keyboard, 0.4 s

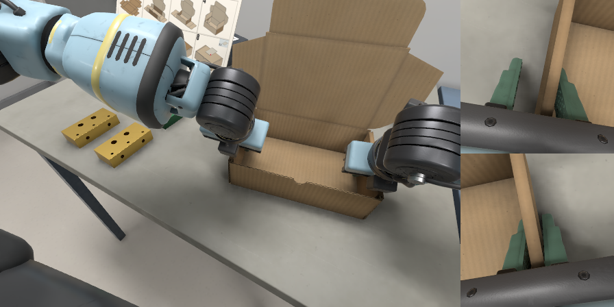R 270 355 281, 23 85 48, 95 -8 -31, 13. L 17 343 353, 9 84 53, 95 9 -31, 35. Base. Head 19 47. Camera 379, 0 73 68, 100 0 0

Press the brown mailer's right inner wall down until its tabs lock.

R> d1 i1 l1 z17 L> x1
